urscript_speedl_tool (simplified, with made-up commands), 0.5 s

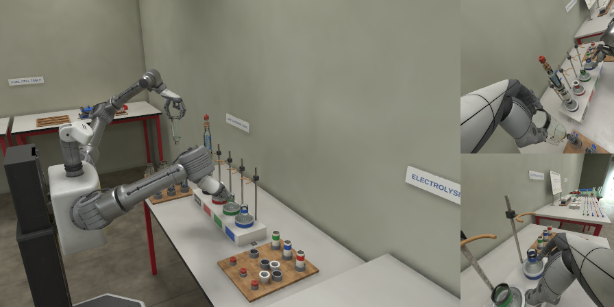R -37 742 1438, 46 80 39, 65 0 -76, 42, tips 12 11 134, 16 91 135, 7 47 80, -11 43 71. L -304 465 1837, 0 100 0, -100 0 3, 36, tips 14 -23 134, 26 -75 135, 7 -76 135, -11 -47 60. Base. Camera 924, -1 35 94, 100 2 0

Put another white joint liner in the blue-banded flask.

right: speedl(in_tool([-0.091, 0.214, 0.011, 0.01, -0.09, -0.01]), a=5)
right: rq_move(151)
right: set_thumb([0.000, 0.000, 0.000])
right: set_index([0.000, 0.000, 0.000])
right: set_middle([0.000, 0.000, 0.000])
right: set_ring([0.000, 0.000, 0.000])
left: speedl(in_tool([0.148, -0.106, -0.099, -0.01, -0.01, -0.66]), a=5)
left: rq_move(202)
left: set_thumb([0.002, 0.000, 0.000])
left: set_index([0.000, 0.000, 0.000])
left: set_middle([0.000, 0.000, 0.000])
left: set_ring([0.000, 0.000, 0.000])
set_base([0.000, 0.000, 0.000])
